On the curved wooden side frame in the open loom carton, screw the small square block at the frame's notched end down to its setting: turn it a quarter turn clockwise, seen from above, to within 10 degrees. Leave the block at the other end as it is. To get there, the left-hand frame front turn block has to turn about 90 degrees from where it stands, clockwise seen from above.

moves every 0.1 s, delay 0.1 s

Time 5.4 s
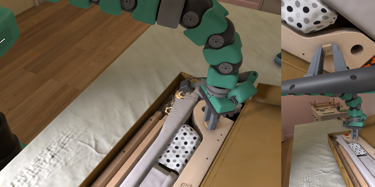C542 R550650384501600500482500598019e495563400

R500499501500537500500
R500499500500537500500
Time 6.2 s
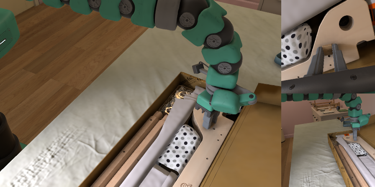C542 R550650384501600500577499564019e495568403

R500499500500514500500
R499499501
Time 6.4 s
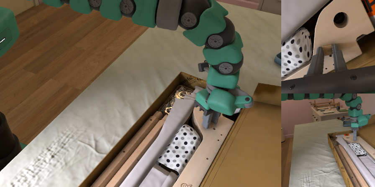C542 R550650384500600500585500552019e495567402

hold
hold
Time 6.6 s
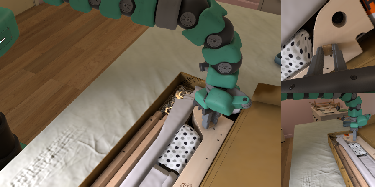C542 R550650384501600500587499549019e495567403

hold
hold
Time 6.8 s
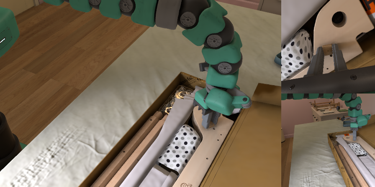C542 R550650384501600500587499549019e495566403

hold
hold
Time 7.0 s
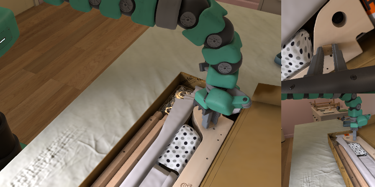C542 R550650384501600500587499550019e495566403

R500499501500500500518
hold
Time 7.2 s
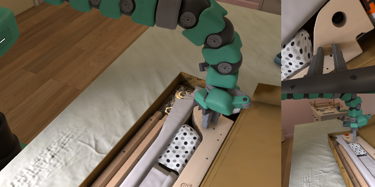C542 R550650384501600500587499550019e495566403

hold
hold
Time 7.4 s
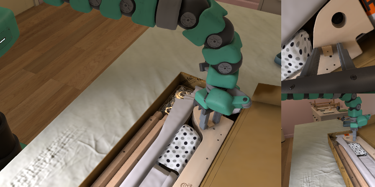C542 R550651385500600500587499550037e495567403

R500495500
R500492500
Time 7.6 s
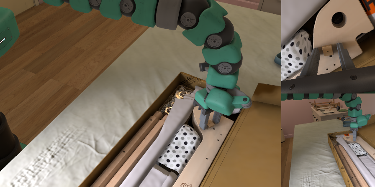C542 R550651385500600500587499550037e495567403

R498486500
R496479501
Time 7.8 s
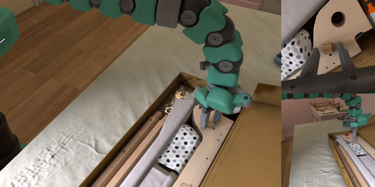C542 R550649385501600500587499550037e495566403

R492472502
R485468503
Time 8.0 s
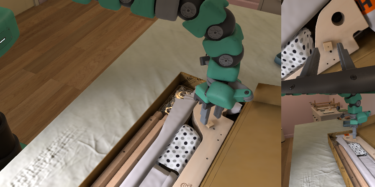C542 R549644385501600500587499550037e495561403

R481465504
R477467506
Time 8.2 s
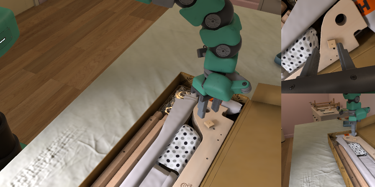C542 R546638385501600500587499550037e493552403

R478474504
R484481504
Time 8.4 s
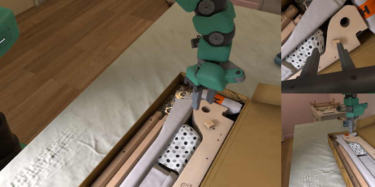C542 R541631387501600500587499550037e490542403

R491488502
R495495501
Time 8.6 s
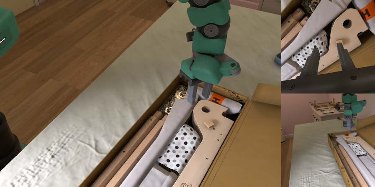C542 R539628387501600500587499550037e487535403

hold
hold
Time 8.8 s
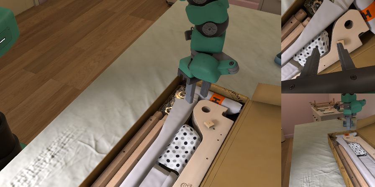C542 R538628387501600500587499550037e486534403

hold
hold
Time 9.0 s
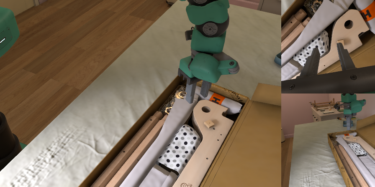C542 R538628387501600500587499550037e486534403

hold
hold
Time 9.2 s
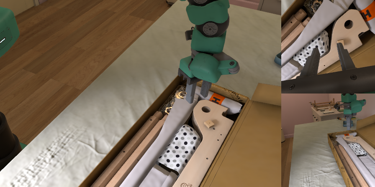C542 R538628387501600500587499550037e486534403

hold
hold
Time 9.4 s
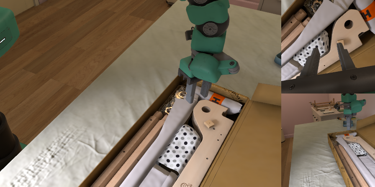C542 R538628387501600500587499550037e486534403

hold
hold
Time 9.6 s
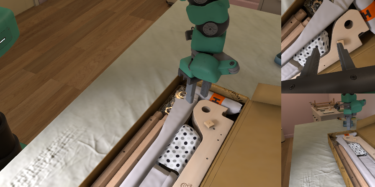C542 R538628387501600500587499550037e486534403

hold
hold
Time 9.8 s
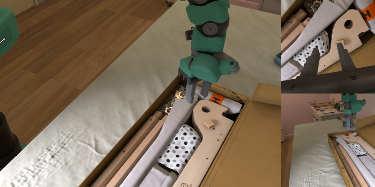C542 R538628387501600500587499550037e486534403

hold
hold
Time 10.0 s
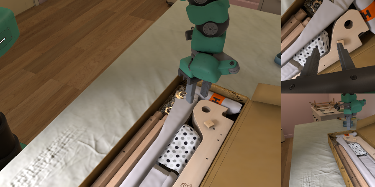C542 R538628387501600500587499550037e486534403

done
